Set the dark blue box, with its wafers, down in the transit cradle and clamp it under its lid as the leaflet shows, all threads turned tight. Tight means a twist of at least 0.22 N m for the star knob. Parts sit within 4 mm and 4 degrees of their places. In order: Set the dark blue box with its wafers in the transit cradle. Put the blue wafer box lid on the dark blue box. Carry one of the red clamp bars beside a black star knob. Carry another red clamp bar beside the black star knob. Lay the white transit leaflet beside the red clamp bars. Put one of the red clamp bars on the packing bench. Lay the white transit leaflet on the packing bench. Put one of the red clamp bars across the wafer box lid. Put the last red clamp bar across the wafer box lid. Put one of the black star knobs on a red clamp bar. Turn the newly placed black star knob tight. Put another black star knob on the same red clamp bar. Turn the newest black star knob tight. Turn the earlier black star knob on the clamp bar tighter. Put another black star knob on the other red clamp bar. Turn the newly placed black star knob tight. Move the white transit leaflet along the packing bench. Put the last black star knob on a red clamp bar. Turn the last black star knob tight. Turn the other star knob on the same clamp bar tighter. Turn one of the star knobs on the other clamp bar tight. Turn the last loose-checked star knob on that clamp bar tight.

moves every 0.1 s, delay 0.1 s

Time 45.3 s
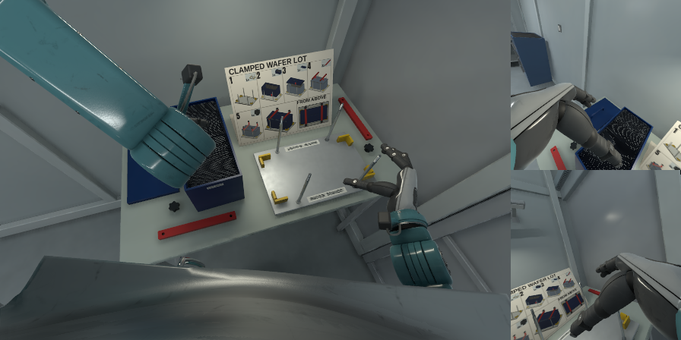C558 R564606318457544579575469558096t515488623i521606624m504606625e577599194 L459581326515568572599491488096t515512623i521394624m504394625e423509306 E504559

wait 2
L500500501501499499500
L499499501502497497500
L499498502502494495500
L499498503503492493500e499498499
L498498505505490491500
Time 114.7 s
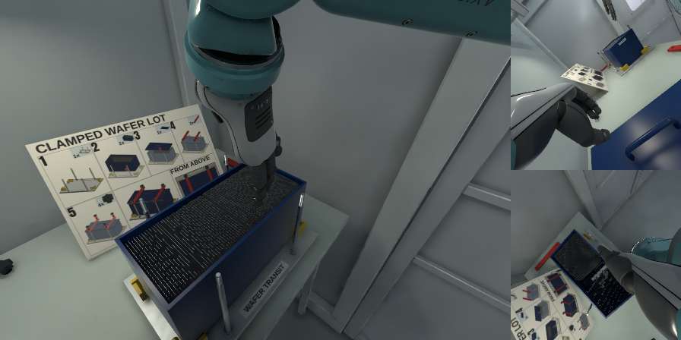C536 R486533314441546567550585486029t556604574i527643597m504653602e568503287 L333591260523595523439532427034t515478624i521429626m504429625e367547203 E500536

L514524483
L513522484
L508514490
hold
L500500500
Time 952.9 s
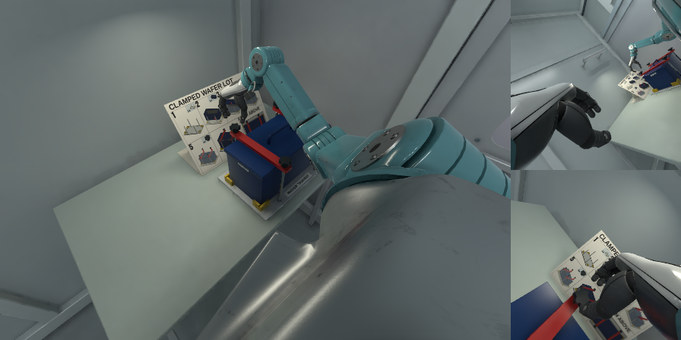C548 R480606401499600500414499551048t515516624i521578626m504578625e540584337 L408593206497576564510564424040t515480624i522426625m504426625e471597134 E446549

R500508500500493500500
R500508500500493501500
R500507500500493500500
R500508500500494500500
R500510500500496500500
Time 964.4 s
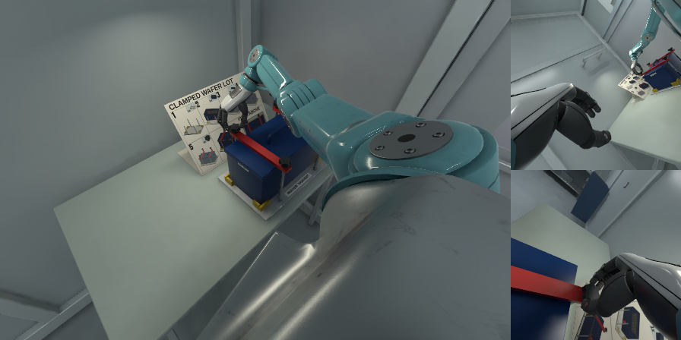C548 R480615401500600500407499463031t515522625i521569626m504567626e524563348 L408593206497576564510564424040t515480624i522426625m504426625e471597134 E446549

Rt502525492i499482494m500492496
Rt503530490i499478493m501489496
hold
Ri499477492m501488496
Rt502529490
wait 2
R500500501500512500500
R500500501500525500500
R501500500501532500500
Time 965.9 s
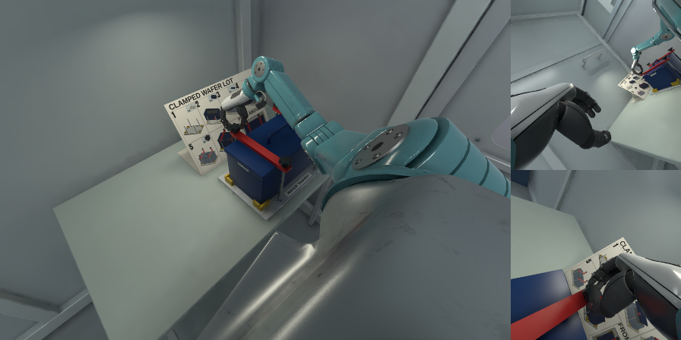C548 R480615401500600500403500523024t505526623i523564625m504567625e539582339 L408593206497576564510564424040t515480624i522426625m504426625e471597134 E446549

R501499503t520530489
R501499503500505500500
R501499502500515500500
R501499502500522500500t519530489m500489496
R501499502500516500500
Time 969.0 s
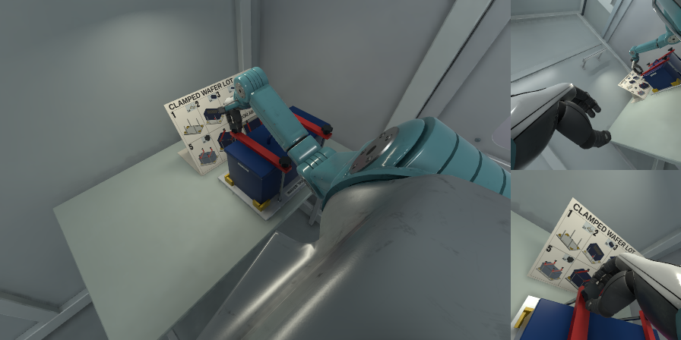C548 R480615401499600500456500590024t508525624i522566625m503564625e537593329 L408593206497577564510564424040t515480624i522426625m504426625e471597134 E446549

R500499500500505500500
R500499500500514500500
R500499500500523499500
R500499499500519499500
hold
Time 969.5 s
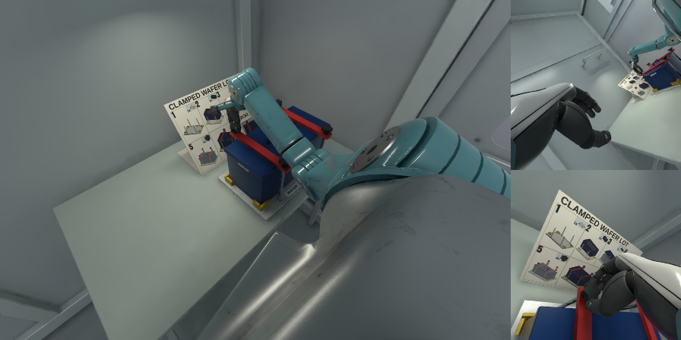C548 R480615401500600500475500597024t507526623i522566625m503564625e533594328 L408593206497577564510564424040t515480624i522426625m504426625e471597134 E446549

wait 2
Rt512516497i498489497m500496499
Rt500499500i500499500m500499500
Ri500501500m500501500
Rt501498500i500502500m500502500
Rt502498500i500502500
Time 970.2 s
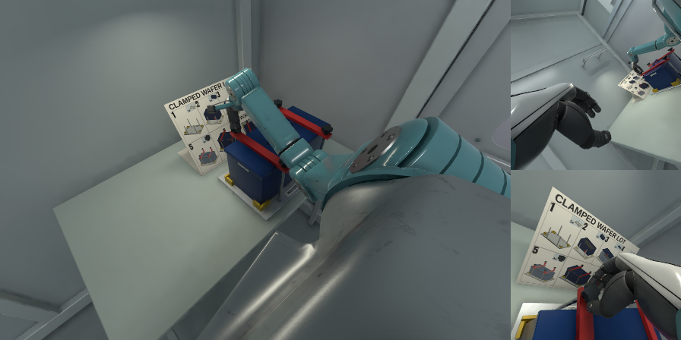C548 R480615401500600500476500597027t505524623i523567626m503566625e533594328 L408593206497577564510564424040t515480624i522426625m504426625e471597134 E446549

R500500500t502498500i500502500m500502500
Rt504492500i499508499m500508499
Rt506493501i499510499m501509500
Rt506496501i499506500
hold
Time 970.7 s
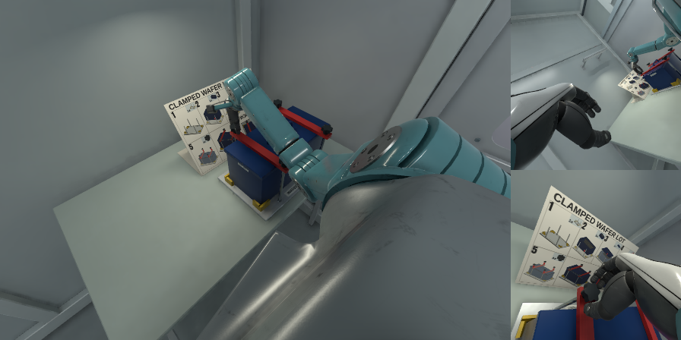C548 R480615401500600500477500597042t510518624i522575625m503573625e532594328 L408593206497576564510564424040t515480624i522426625m504426625e471597134 E446549

R500497500t503499500i499501500m500503500
R500492500
R500485500
R500480500
R500479500
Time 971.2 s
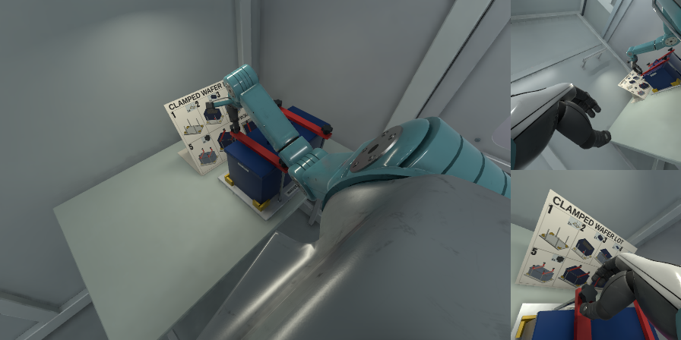C548 R480611401500600500477500597048t515515624i521578625m504578625e532592330 L408593206497576564510564424040t515480624i522426625m504426625e471597134 E446549

R500481501
R500487500
hold
R500499500
hold
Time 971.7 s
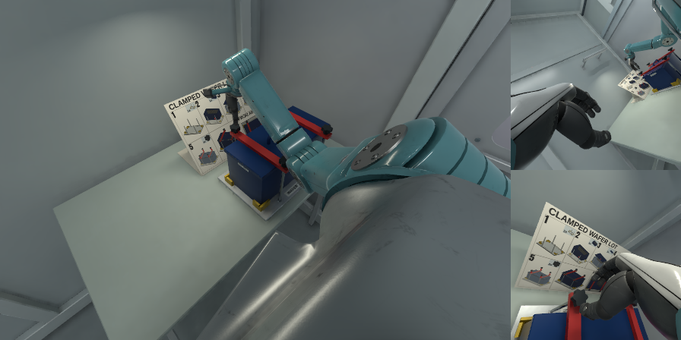C548 R480604401500600500477500597048t515515624i521578625m504578625e531590332 L408593206497576564510564424040t515480624i522426625m504426625e471597134 E446549

hold
R502490499500498500500
R504481497500496500500
R506482495500491500500
R508489493499486500500
R509493492499484500500
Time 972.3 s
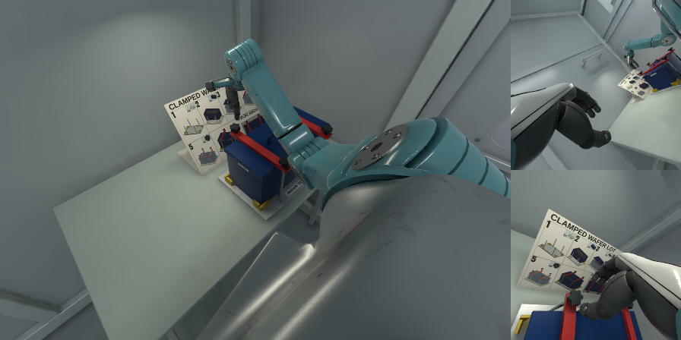C548 R482598400500600500468500595048t515515624i521578625m504578625e534589333 L408593206497576564510564424040t515480624i522426625m504426625e471597134 E446549

R509495492500483500500
R510497490500482500500
R512498488500481500500
R514498487500481500500
R515499486499480500500
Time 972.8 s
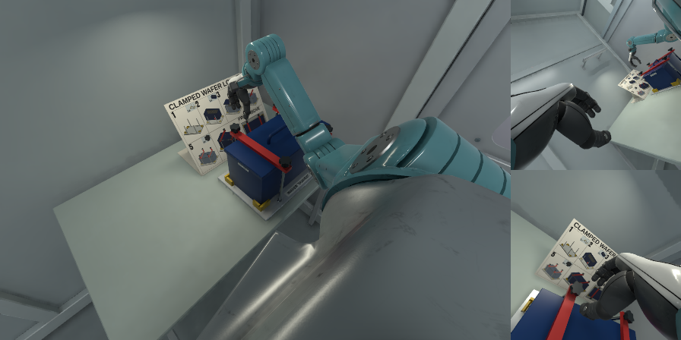C548 R487596395500600500442500582048t515515624i521578625m504578625e541589333 L408593206497576564510564424040t515480624i522426625m504426625e471597134 E446549

R515500486499480500500
R515501485499481501500
R514501486500483500500
R513501487500486500500
R511501489499488500500
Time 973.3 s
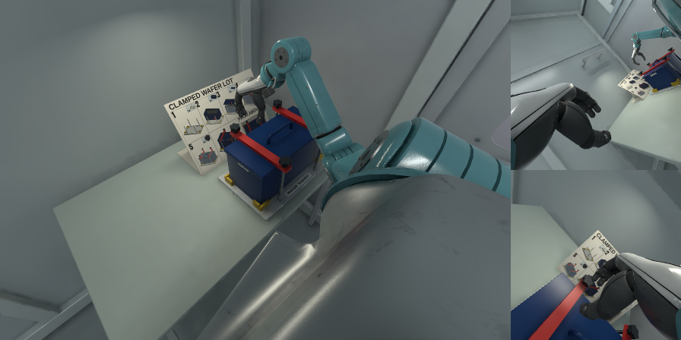C548 R496596387500600501416500555048t515515624i521578625m504578625e552590330 L408593206497576564510564424040t515480624i522426625m504426625e471597134 E446549

R510502490499488500500
R510502490500488500500
R509502491500490500500e504502495
R506501494500494500500
hold
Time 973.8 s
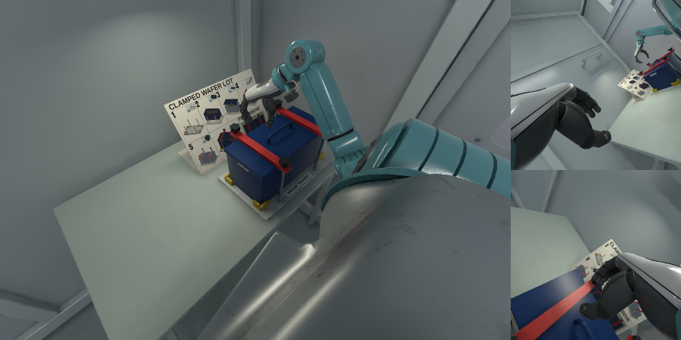C548 R501597382499600500407499537048t515515624i521578625m504578625e555591327 L408593206497576564510564424040t515480624i522426625m504426625e471597134 E446549

hold
hold
Re506496502
Re517489504
Re525483504
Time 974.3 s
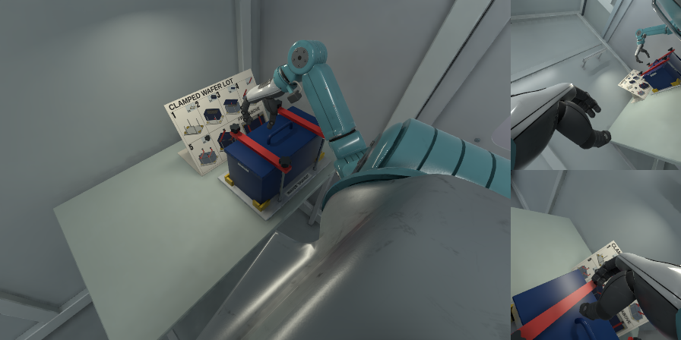C548 R501597382499600500407499536048t515515624i521578625m504578625e556590328 L408593206497576564510564424040t515480624i522426625m504426625e471597134 E446549

Re526480504
Re520484504
R500501500499500500500
hold
hold
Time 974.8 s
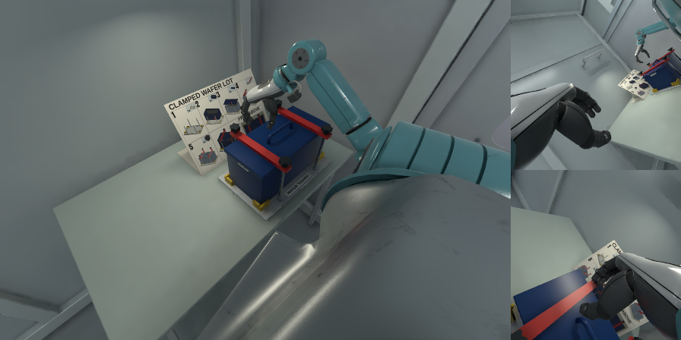C548 R501597382500600500407500536048t515515624i521578625m504578625e567582330 L408593206497576564510564424040t515480624i522426625m504426625e471597134 E446549

hold
R504501496500495500500
R508502491500490500500
R511503489500488500500
R511503489500488500500
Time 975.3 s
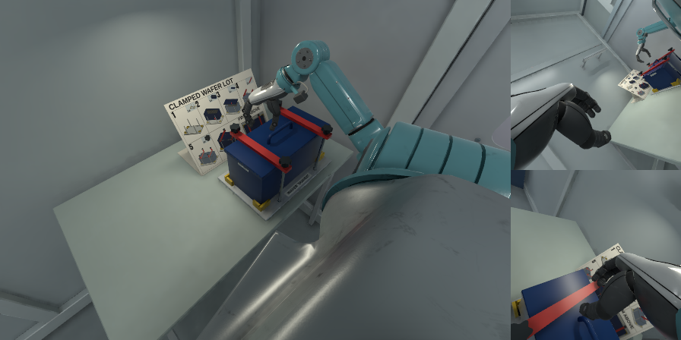C548 R503598379500600500404500527048t515515624i521578625m504578625e568583329 L408593206497576564510564424040t515480624i522426625m504426625e471597134 E446549

R511503489500487500500
R512503488500486500500
R513504486500484500500
R514505486500482500500
R514506486500482500500
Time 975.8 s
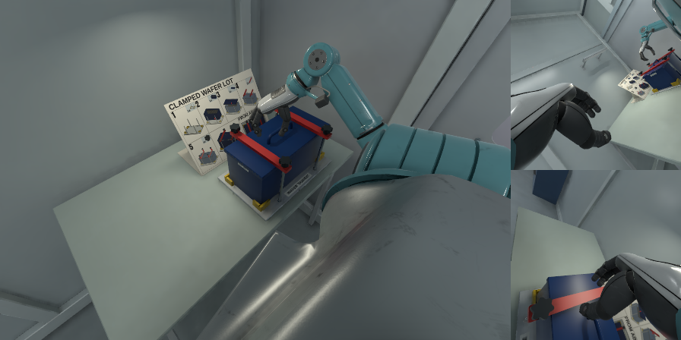C548 R511600372499600500400499498048t515515624i521578625m504578625e572583325 L408593206497576564510564424040t515480624i522426625m504426625e471597134 E446549

R513505486500482500500
R512505487500482499500e510492499
R512505488499482499500e513487500
R512507488499484499500e511490499
R511508488500486500500e511493497
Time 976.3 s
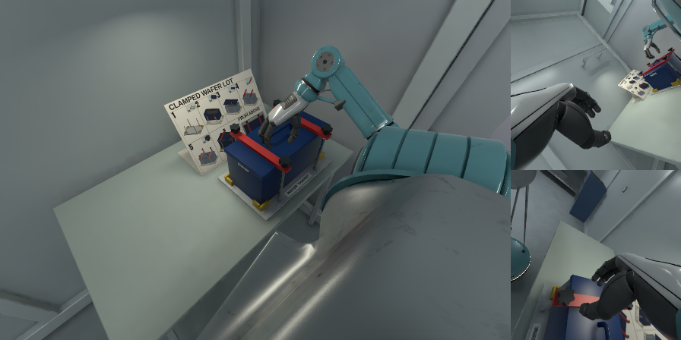C548 R517603366500600500405500469048t515515624i521578625m504578625e576581324 L408593206497576564510564424040t515480624i522426625m504426625e471597134 E446549

R509508489500490500500e512493495
R508508490500494500500e510496494
R505506494
hold
hold
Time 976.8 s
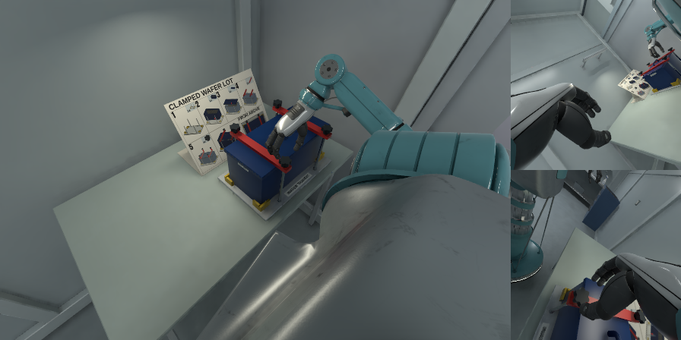C548 R521606361500600500410500457048t515515624i521578625m504578625e581579321 L408593206497576564510564424040t515480624i522426625m504426625e471597134 E446549

hold
R500503500t500501500
R500507500i500499500
R500508500
R500508500
R500508500
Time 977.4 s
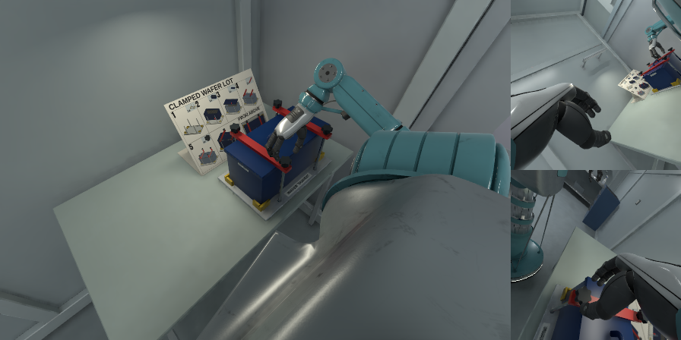C548 R521609361500600500410500457047t515516624i521578625m504578625e581580321 L408593206497576564510564424040t515480624i522426625m504426625e471597134 E446549

R500509500
R500511500
R500512500
R500510500
R500507500t500502500i500498500m500497500
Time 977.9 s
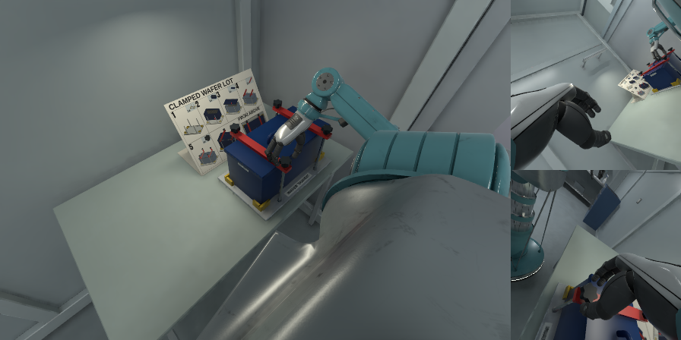C548 R521614361500600500410500457047t515516624i521578625m504578625e581581320 L408593206497576564510564424040t515480624i522426625m504426625e471597134 E446549

R500504500t500505500i500496500m500495500
Ri500496500
Rt500504500i500496500m500495500
Rt500503500i500496500m500495500
Rt500503500i500496500m500495500
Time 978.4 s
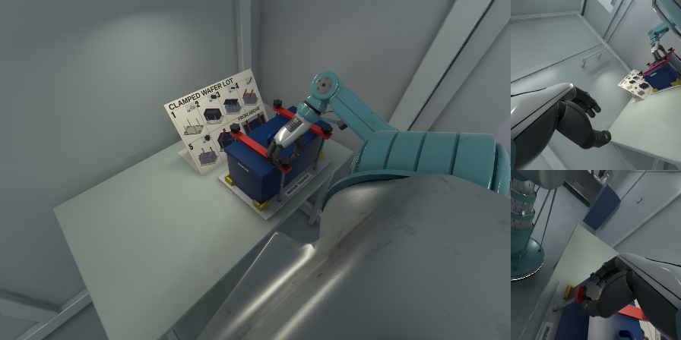C548 R521615361500600500410500457035t515521624i521572625m504571625e581582319 L408593206497576564510564424040t515480624i522426625m504426625e471597134 E446549

Rt500503500i500496500m500495500
Rt500504500i500496500m500495500
Ri500501500m500501500
Rt500505499i500497499m500498499
Rt501517495i500489497m501494497
Rt503527491i499482495m501489496
Rt503528490i499481494m501488496
Rt503528490i499480494m500488496
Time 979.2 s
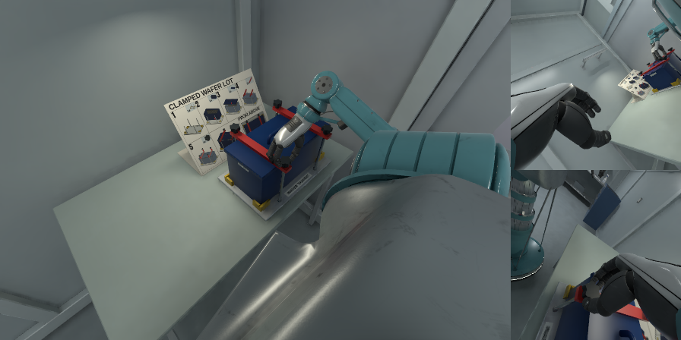C548 R521615362500600500410500457027t515526624i521568625m504568625e581582319 L408593206497576564510564424040t515480624i522426625m504426625e471597134 E446549

hold
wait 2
R500500500500517500500
R500500500500535500500
R500500500500543500500
R500500500500541500500
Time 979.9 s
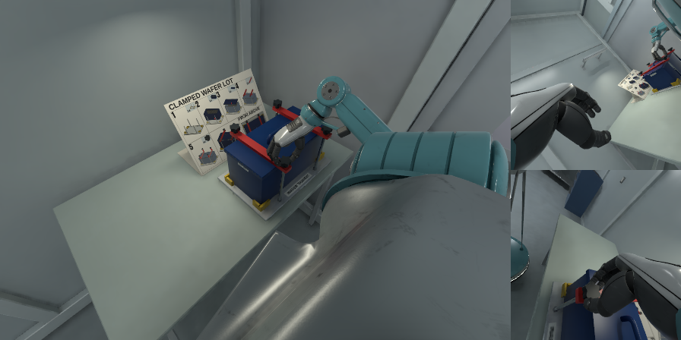C548 R521615361500600500401500487026t512526624i522567625m503567625e582585314 L408593206497576564510564424040t515480624i522426625m504426625e471597134 E446549

R500500501500526500500
Rt508529490
hold
hold
R500500500500514500500
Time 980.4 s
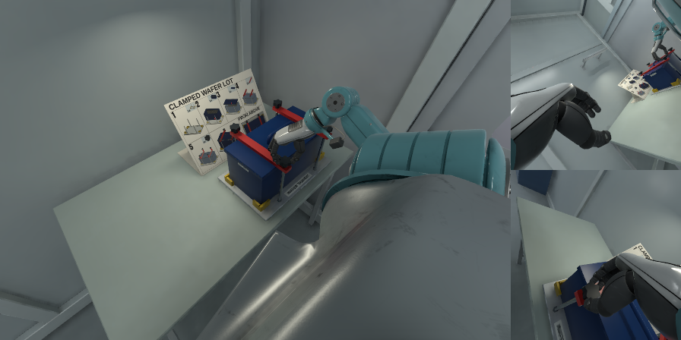C548 R521615361500600500402500518026t512526624i522567625m503567625e583589305 L408593206497576564510564424040t515480624i522426625m504426625e471597134 E446549

R500500500500527500500
R500500500500533500500e493515478
R500500500500532500500t509529490
R500499500500521500500
hold
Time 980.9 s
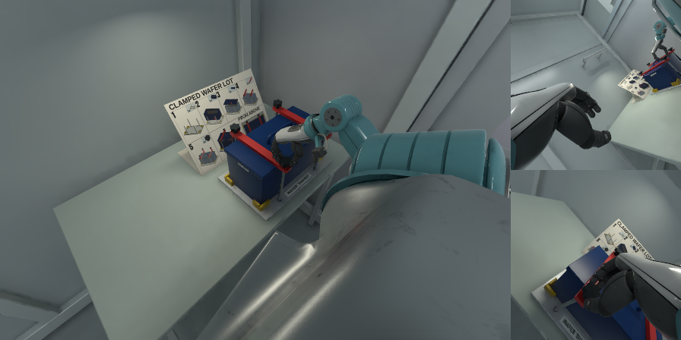C548 R521616361500600500420500560026t512526624i522567625m503567625e581594297 L408593206497576564510564424040t515480624i522426625m504426625e471597134 E446549

hold
hold
R500500500500514500500
R500500500500528500500
R500500500500534500500t509529489m501491497
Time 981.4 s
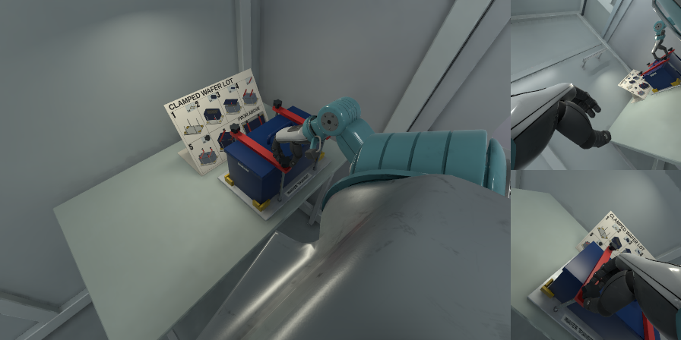C548 R521616361500600500430500572026t513526624i522567625m503567625e580596295 L408593206497576564510564424040t515480624i522426625m504426625e471597134 E446549

R500500500500532500500
R500499500500521500500
hold
Rt511529489
hold
